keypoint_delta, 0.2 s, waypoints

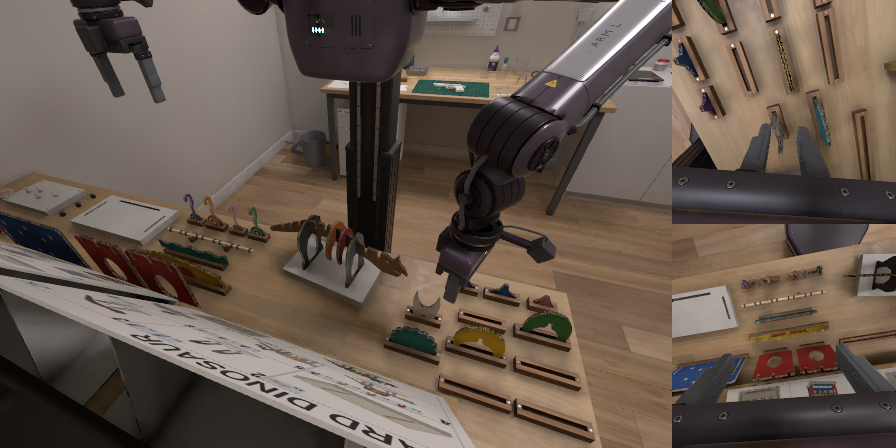R -395 161 619, 0 100 0, 90 0 -44, 110. L 190 438 341, 0 100 0, -67 0 -74, 28. Base. Camera 586, -3 64 77, 100 5 0

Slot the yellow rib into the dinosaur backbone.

R500500500 L522511485506499495494499504 B500500500
